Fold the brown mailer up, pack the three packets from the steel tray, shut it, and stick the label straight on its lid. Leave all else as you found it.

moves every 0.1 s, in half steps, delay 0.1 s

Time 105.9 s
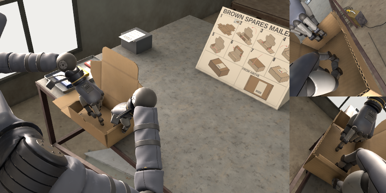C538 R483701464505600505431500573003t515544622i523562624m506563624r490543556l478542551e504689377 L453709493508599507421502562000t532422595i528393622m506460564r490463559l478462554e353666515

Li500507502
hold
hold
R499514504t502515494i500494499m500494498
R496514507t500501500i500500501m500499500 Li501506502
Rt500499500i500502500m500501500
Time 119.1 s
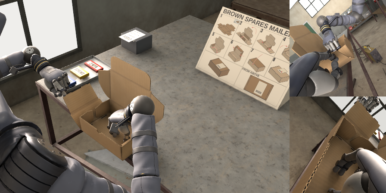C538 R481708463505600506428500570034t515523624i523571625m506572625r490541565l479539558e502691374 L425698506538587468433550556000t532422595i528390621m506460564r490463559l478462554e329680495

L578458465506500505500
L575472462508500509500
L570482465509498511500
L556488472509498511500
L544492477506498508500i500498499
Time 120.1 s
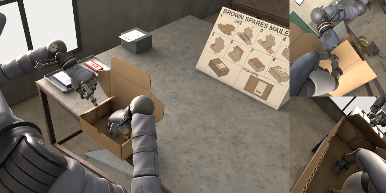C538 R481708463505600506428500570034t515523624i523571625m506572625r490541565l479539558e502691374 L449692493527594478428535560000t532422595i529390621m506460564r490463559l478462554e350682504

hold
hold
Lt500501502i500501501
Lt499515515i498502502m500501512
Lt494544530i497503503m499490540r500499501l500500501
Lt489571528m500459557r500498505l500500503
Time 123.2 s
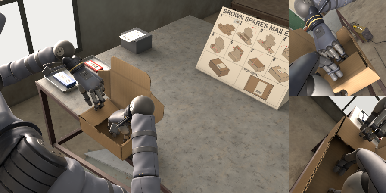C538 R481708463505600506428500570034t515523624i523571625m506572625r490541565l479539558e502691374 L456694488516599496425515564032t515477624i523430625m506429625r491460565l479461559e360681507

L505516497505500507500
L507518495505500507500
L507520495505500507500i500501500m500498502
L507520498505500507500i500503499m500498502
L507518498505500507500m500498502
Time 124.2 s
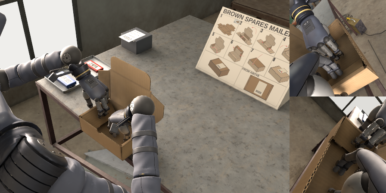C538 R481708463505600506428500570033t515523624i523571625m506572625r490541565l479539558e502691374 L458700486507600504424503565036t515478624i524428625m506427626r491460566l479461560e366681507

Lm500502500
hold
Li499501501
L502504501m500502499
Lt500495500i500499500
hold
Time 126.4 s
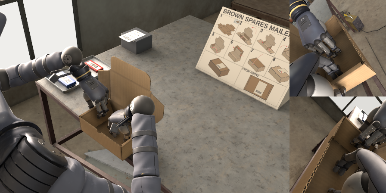C538 R481708463505600506428500570034t515523624i523571625m506572625r490541565l479539558e502691374 L457701487504600505424500565018t515465624i523432625m507432625r490459562l479460556e366681508

L502510501t501486495m499507497r500500499
L503514500t501485495i500505499m500507498l500500499
L503516500t502484495i499506499r500500499
Lt502483494i499506498m500507498
Lt502482493i499506498r500499499l501500499
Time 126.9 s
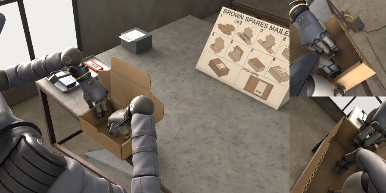C538 R481708463505600506428500570034t515523624i523571625m506572625r490541565l479539558e502691374 L457702487505600505424501565015t515464623i523434624m506434624r490458560l479460554e365681507

Lt502481493i499507498m499508498
Lt502480492m499508497r500499499
L503512500t502479492i499508498m500509497
L503502500t502478491r500500499l500499499
L503494500t503477491i499509498m500510497
L503492500t503476490r499500499
L503490500t503475489i499511496m499512495l500500499
Lt503473488i499512496m499513495r500499499
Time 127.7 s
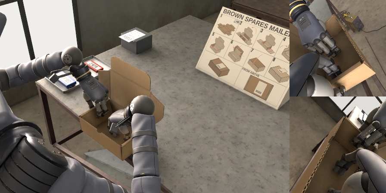C538 R481708463505600506428500570034t515523624i523571625m506572625r490541565l479539558e502691374 L457701487504600505424500565015t515463623i523434625m506434625r490458559l479459553e366681508

hold
Lt503471487i499513496m499514494r500499499
L503498500
L503504500t504470486i498514496m500515494r500500499l500500499
L501510498t504469484r500500499
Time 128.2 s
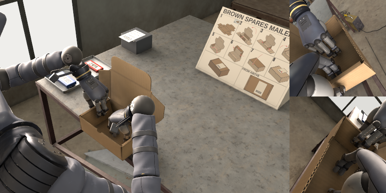C538 R481708463505600506428499570034t515523624i523571625m506572625r490541565l479539558e502691374 L457701487505600505424500565014t515463624i524435625m506435625r490457558l478459552e366681508

L501514498t504467483i498514495m500515493l500499499
L501518498
hold
hold
L499508502494500498500
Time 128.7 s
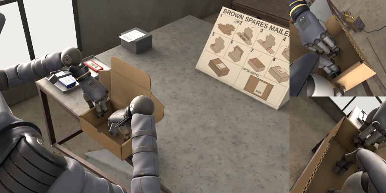C538 R481708463505600506428500570034t515523624i523571625m506572625r490541565l479539558e502691374 L457701487506600505424501565013t515464624i523436624m507435624r490457557l478458551e365681507

L497500503489502491500
L497498503483502483500
L497496503477500475500
L497496503474500472500
L499496502478500473500t504472485i498512496m499513494r500499499
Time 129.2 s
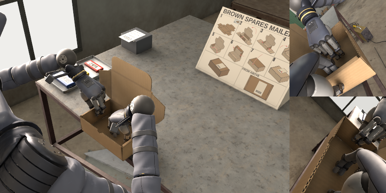C538 R481708463505600506428500570035t515521625i523569625m506572625r490541565l479539558e502691374 L457701488523597489427525563004t515458622i523439623m507438624r490457557l478458551e356684504

L500496500486500483500
Lm498514494
Lm498515493
hold
hold
L505498497509500511500
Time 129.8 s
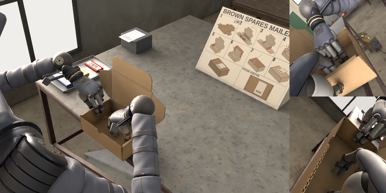C538 R481708463505600506428500570035t515521625i523569625m506572625r490541565l479539558e502691374 L456701488530594484429533561004t514457622i522439624m506438625r490456556l478458551e353686501

L508500494519500521500
L508500494522500527500
L508500494523500528500
L507504495519500524500
L505508497514500517500
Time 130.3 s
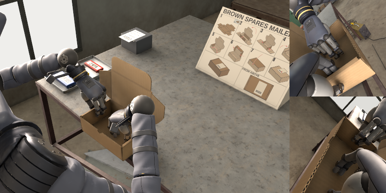C538 R481708463505600505428500570034t515521625i523569625m506572625r490541565l479539558e502691374 L457701488510599501425507565004t514458622i522440624m506440624r490456556l478458551e363681507

hold
Lm500512495
hold
hold
L504508498500500503500t502484493i500505498m499506497
L505510497t499500500i500501500m499500500
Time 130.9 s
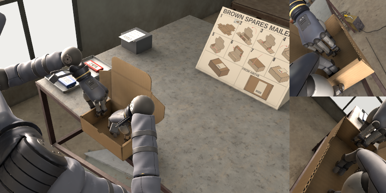C538 R481708462506600505428500570034t515521625i523569625m506572625r490541565l479539558e502691374 L457701488505600505424501565004t515459622i522440623m507440624r490456556l478458551e365680508

L505510497t500501500i500498500m499498500
Lt500501499i500496500m500497500
Lt500500499i500496500m500496500
Li500499500m500499500
L500512500i500503500m500502500
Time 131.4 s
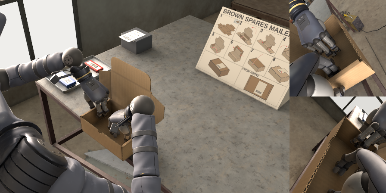C538 R481708462505600505428500570034t515521625i523569625m506572625r490541565l479539558e502691374 L458702487505600505424500565012t514464623i523437623m506437623r490456556l478458551e366681508

L500520500i500504500
L502522501
L502524501t501497499
L499524502
Lt501495499r500500502
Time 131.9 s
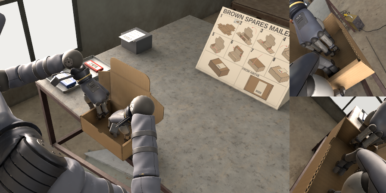C538 R481708462506600506428500570034t514522624i523570625m506572625r490541565l479539558e502691374 L458704487506600506424501565011t514466623i523441623m506439623r490456554l478458551e365681507

hold
Lt501494498r500500503
Lt501493498
hold
Lt501493498
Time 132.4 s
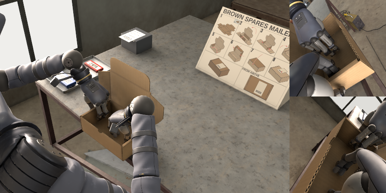C538 R481708462506600506428500570034t514522625i523570625m506572625r490541565l479539558e502691374 L458704487506600507424500566010t514465623i523441623m506439623r490456555l478458551e365681507

Lr500500503
R500516500t501500500 L499520502t501492497
R501496498m500501500 L497512503
R503470500499502502500t501499500i501504501l500500501 L497504503t501491497
R507444501t500498500m500502500r500500501 L499492504t501491497r499501503
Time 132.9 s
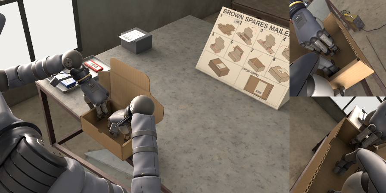C538 R481707462505600505428500570036t515522625i524572625m506573625r490541565l479539558e503691375 L458704487506600506425500566009t514464622i523441623m506439623r490456556l478458551e365681507

R510430501500502500500 L500480503
R518430494 L500480500
R526436485 Lt501493498i499503500
R538454472 Li499503499
R548476460 Li499504499
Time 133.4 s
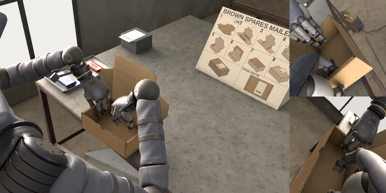C538 R486689460505600505429500571039t515520625i524573626m506574625r490541566l479539559e509683377 L458700488504600505424500565007t515460622i522439624m506438624r490457558l478458551e366680508

R545500460 Lr501500499
R534518466e500508463 Lt501495498i500504499
R520534480 Li500505499
R509544492 Lt501495497i500505498r500500498
R503548497
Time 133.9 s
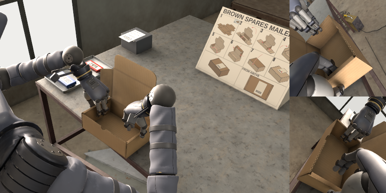C538 R495693452505600505429500571039t515520625i524573626m506574625r490541566l479539559e509685367 L458700488504600505424500565007t515461622i523440624m506438624r490457558l478458551e366680508

R501548498 Li499505498r500499498
R500532500
R500512500 L500500500i499505498
hold
Lr500501500
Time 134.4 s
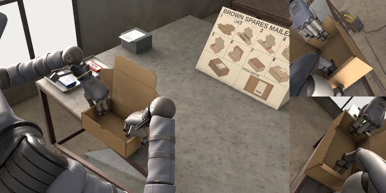C538 R496701452505600505429500571039t515520625i524573626m506574625r490541566l479539559e508687365 L458700488504600505424500565007t515461621i522441623m506439623r491457556l478458551e366680508

Lt500494498
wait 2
L498500499t501494498
Lt501494499i500505499r499500500
L498500499
Li500506498
Li499506498
Rt500506500i500493500m500495500 Lt500504502i501497501m500501502r500503510l501503508
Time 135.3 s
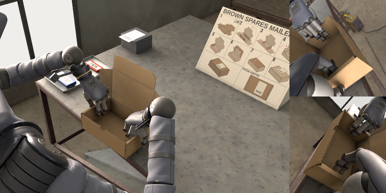C538 R496701452505600505429500571039t515520625i524573626m506574625r490541566l479539559e508687365 L457700487504600505424500565007t515461622i523441624m506439623r490457556l478458551e366680508

Lt500506502i501496501
Rt500506500i500493500m500495500 Lt500506502i501496501m500502501
Rt500505500i500493500m500495500 Lm500505500
Rt500504500i500493500m500495500 Ll500500501
Rt500505500i500493500m500495500 Li500499500m500505500
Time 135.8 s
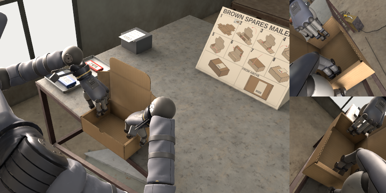C538 R496701452505600505429500571023t515527625i524564626m506567625r490541566l479539559e508687365 L457700487504600505424500565013t515467624i524437625m506442625r490460566l479461559e366680508

Rt500505500i500493500m500495500 Lt501495499i500501500m500501499
Rt500505500i500493500m500495500 Lt502484495i499506498m500505497r500500498l501499498
Rt500505500i500498499m500495500 Lt503475490i498511496m500510494r500500497
Rt500505500m500495500 Lt503475489i498512496m499513493l501500497
Rt500501500m500495500 Lt502478490m499515492r500500497l500500497
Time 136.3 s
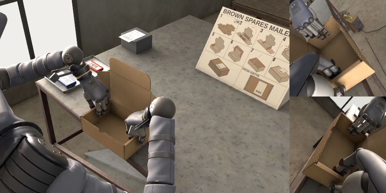C538 R496701452505600505429500571009t515534625i524556626m506560625r490541566l479539559e508687365 L457700487504600505424500565005t516462623i523442623m507442625r490460564l479460558e366680508

Rm500495500 Li499507498r500500497
Rt500506498i499497499m500498498 Ll500500498
Rt501517494i498492497m499494496r500500498l500500498 Lr500500497l501499498
Rt503527489i497488495m499489493r500500497
Rt504529487i497487495m499487493l501500497 Lr500499497l500499498
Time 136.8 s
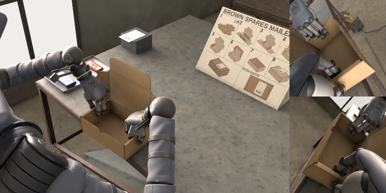C538 R496701452505600505429500571005t515536624i523556625m506557625r490541565l479539558e508687365 L457700487504600505424500565004t516462623i523442623m508443625r490460560l479460554e366680508

Rt504527488r500500497
Rr500500497l501501497
Lr500499498l500499498
Rr499500497l500500498
Rl500500498
Rr500501497l500500498 Lt501479491m497515492r500498499
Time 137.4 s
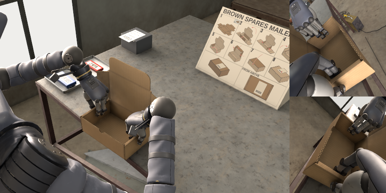C538 R496701452505600505429500571004t515537624i523555625m506557625r490540559l479540554e508687365 L457700487504600505424500565004t516462623i523442624m508443625r490458556l478458551e366680508

hold
Rr500501498l500501498
R498494499 L500494500
R500482500 L500482500
R500470500r500501499l500501499 L500470500
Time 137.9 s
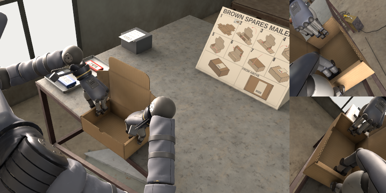C538 R496699452505600505429500571004t515537624i523555625m506557625r490541557l478541551e508687365 L457699487504600505425500566004t514462623i523442623m504443625r490457556l478458551e366680509

R500458500 L500458500
R500450500 L500450500
R497446500 L500446500
R497454500 L500454500500500500500
R500474500 L501474498
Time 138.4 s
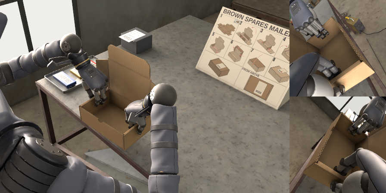C538 R496687452505600505429500571004t514537624i523555625m506557625r490542556l478542551e512682370 L457686488505600505425500566004t514462623i523442623m504443625r490457556l478458551e370675512

hold
hold
L500500500
B507500500
B521500500
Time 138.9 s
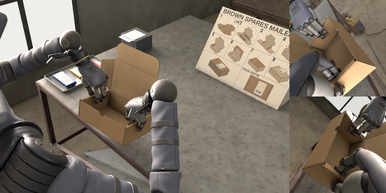C538 R496685452505600505429500571004t514537624i523555625m506557625r490542556l478542551e513681371 L458685488505600505425500566004t514462623i523442623m504443625r490457556l478458551e371675513

B537500500
B547500500
B550500500
B545500500
B533500500
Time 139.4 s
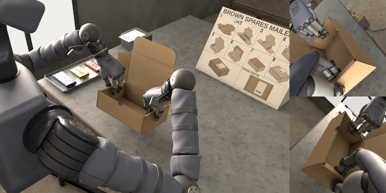C538 R513686469505600504429500571004t514537624i523555625m506557625r490542556l478542551e529681387 L475686505504600505425500566004t514462623i523442623m504443625r490457556l478458551e388674529

B517500500
hold
hold
Lt501479491i499508497m501514493
hold
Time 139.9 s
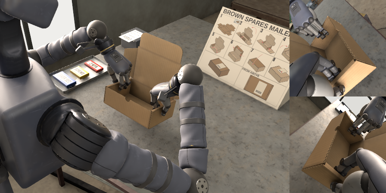C538 R516685471505600505429500571004t514537624i523555625m506557625r490542556l478542551e532681390 L478685507505600505425500566004t514462623i523442623m504443625r490457556l478458551e391674532

hold
hold
R497514492500510500500 L510514504500510500500
R496530486500520500500 L521532510500520500500
R499540489501516498500 L518542507500516500500
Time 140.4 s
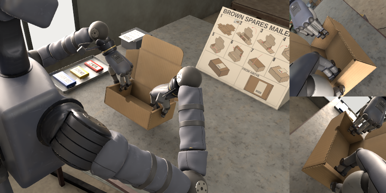C538 R516689470505600504435500576004t514537624i523555625m506557625r490542556l478542551e531683386 L480689509505600505430500571004t515462623i523443623m505443625r490457556l478458551e393675531

R500542494 L506542502
R498536499500500500500 L500536500
R499530502 L497530500
R500524500 L500524500
R500520500 L500522500
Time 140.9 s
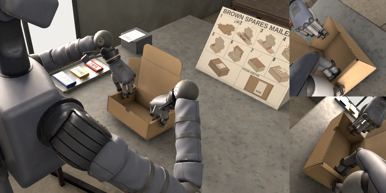C538 R516698469506600505436500577004t514537624i523555625m506556624r490542556l478542551e528687382 L481698509505600505431500573004t515462623i523443623m505444624r490457556l478458551e391679529

R500512500 L500516500
Ri498487494m499489495r499501500
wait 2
Rt502514495i499493497m500494498 Lt500489496i500504498m500507497
Rt501500500i500500501m500499500r501499500 Lt500499500i500501500m500501500
Rt500499500i500502500m500501500 Lt500501500i500498500m500499500
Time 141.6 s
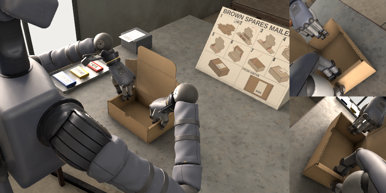C538 R516700469506600505436500577005t514536624i523555625m506557624r490543556l478542551e528687381 L481699509506600505432500573005t515463623i523442623m506444624r490457556l478458551e391679529

Rt500498500i500503500m500503500 Lt500502500i500497500m500497500
Rt500497499i500504499m500504499 Lt500503500i500496500m500496500
Rt500492500i500508500m500508500r500499502l500499501 Lt500510500i500491501m500491500r500501502l500501501
Rt501485500i500516500m500516501r500497503l500499503 Lt500518501i500482502m500482501r500504504l501503503
Rt501484500i501517500m500516501r499499506l501498506 Lt500517501r500501505l501502505
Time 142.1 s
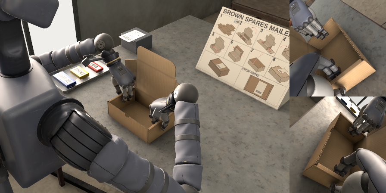C538 R516700469506600504436500577018t514530624i523562625m506564624r491541557l478541551e528687381 L481700509505600505431500573020t515470624i523435624m506436624r490457557l478459551e391679529

Ri501513500r499499504 Li501491500r500501503
Rt500494500m500505500r500499503l500500502 Lm501496500r499499505l500500502
Rr500500502l500500502 Ll500500503
Rr500500502
Rr500500502 Li500499501r500500502l500500503
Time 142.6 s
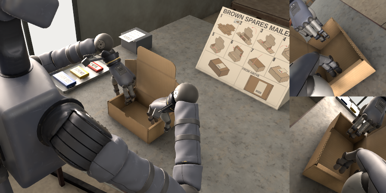C538 R516700469506600504436500577048t515515624i524578625m506578625r490540563l478540557e528687381 L481700509505600505431500573047t515484625i524423625m506422625r490459564l478461557e391679529

Rr500500502l500500502
hold
Rr500501501 Lr500501501l501500501
hold
Rr500500501
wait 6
R501486498 L499484502
R504458495 L495458506
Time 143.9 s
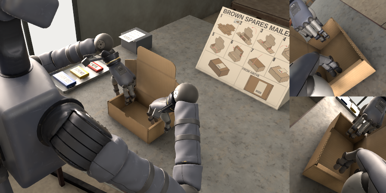C538 R516699469506600504436500577048t515515624i524578625m506578625r490540566l478540559e528687382 L481700509505600505431500573048t515485625i524421626m507422625r490460566l479461560e391679529

R510436488 L490436512
R517428480 L481430518
R517444480 L483444517
R508474491 L492474509
hold
